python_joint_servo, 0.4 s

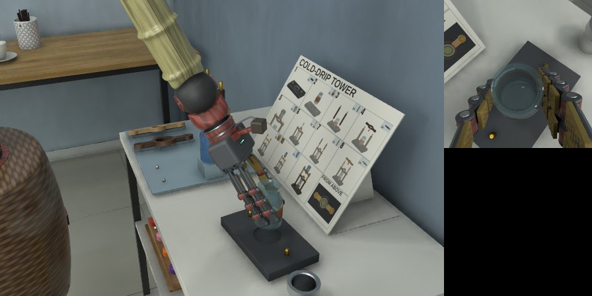R joints 20 4 66 85 -105 18 -46, 559 -280 97, 35 -45 -82, -80 -60 -1, 55. Torso joints 247. Base. Camera 83 -908 664, 44 76 -48, 86 -51 -2
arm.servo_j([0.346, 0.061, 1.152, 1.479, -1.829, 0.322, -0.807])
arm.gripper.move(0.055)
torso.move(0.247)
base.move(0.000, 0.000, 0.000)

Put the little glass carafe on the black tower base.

arm.servo_j([0.346, 0.091, 1.140, 1.471, -1.817, 0.324, -0.821])
arm.gripper.move(0.050)
